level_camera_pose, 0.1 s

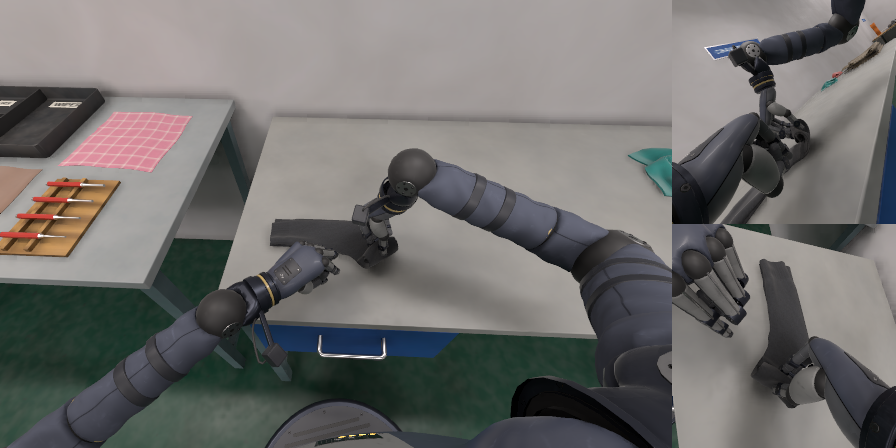R 90 526 348, 25 93 -28, -61 38 70, 4, tips 14 33 126, 21 52 126, 5 51 128, -12 47 122, -27 49 109. L -3 514 285, 52 75 41, -58 66 -47, 0, tips 21 -44 80, 18 -47 124, 6 -43 74, -10 -40 66, -22 -38 60. Base. Head -12 52. Camera 1374, 0 79 62, 100 0 0
R523631337525593472439538570004t500500500i500500500m500500500r500500500l500500500 L499629321552575541442566453000t500500500i500500500m500500500r500500500l500500500 B500500500 E500500

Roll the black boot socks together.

R521631338532588465442547566000t502522493i500490497m500491496 L499629322t500499500i500499501l499500501
